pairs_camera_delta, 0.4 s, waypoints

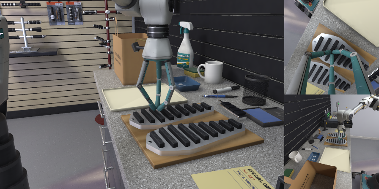R 44 36 708, 1 94 33, 94 -12 32, 5, tips 0 -8 199, 8 5 200, -7 5 200. Base. Camera 323, -1 -94 -33

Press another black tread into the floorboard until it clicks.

position x=+1 y=+24 z=+9 rotation rx=+0.0 ry=+0.1 rz=-0.1 grip=+1 thumb thumb_x=+0 thumb_y=+0 thumb_z=+0 index index_x=+0 index_y=+0 index_z=+0 middle middle_x=+0 middle_y=+0 middle_z=+0 | base forward=+0 left=+0 turn_left=+0.0
